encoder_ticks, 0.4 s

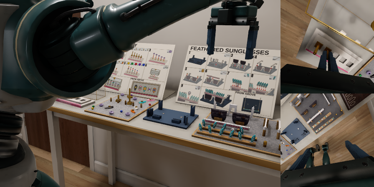R joints 125 44 -109 86 -66 98 -141, 489 -257 297, 0 0 -100, 0 -100 0, 110. L joints 88 103 -101 116 -95 78 -127, 292 483 56, 0 0 -100, 63 -78 0, 6. Torso joints 333. Base. Camera -120 -647 376, 58 76 -28, 79 -61 1
3468,2547,803,3023,1297,3158,446,110,3050,3215,901,3371,962,2938,605,6,333,0,0,2048

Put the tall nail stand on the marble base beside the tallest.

3468,2547,803,3023,1297,3158,446,110,3050,3215,900,3371,962,2938,605,18,333,0,0,2048
